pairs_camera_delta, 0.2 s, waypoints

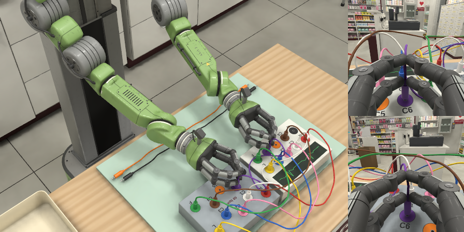R 164 152 1155, 79 47 -39, -61 60 -52, 0, tips 19 -6 145, 18 6 145, -18 11 146, -18 -7 146. L 264 64 1232, 52 65 -55, -86 39 -34, 0, tips 18 5 145, 18 -6 146, -18 -9 146, -18 8 146. Base. Camera 1082, -1 -67 -75

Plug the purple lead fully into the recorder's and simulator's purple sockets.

R: position x=-1 y=+8 z=+11 rotation rx=+0.2 ry=-0.2 rz=+0.2 thumb thumb_x=+0 thumb_y=+19 thumb_z=-11 index index_x=+0 index_y=-27 index_z=-17 middle middle_x=+0 middle_y=-31 middle_z=-18 ring ring_x=+0 ring_y=+31 ring_z=-19 | L: position x=-1 y=+8 z=+11 rotation rx=+0.4 ry=-0.1 rz=+0.1 thumb thumb_x=+0 thumb_y=-22 thumb_z=-13 index index_x=+0 index_y=+31 index_z=-21 middle middle_x=+0 middle_y=+33 middle_z=-21 ring ring_x=+0 ring_y=-33 ring_z=-22 | base forward=+0 left=+0 turn_left=+0.0
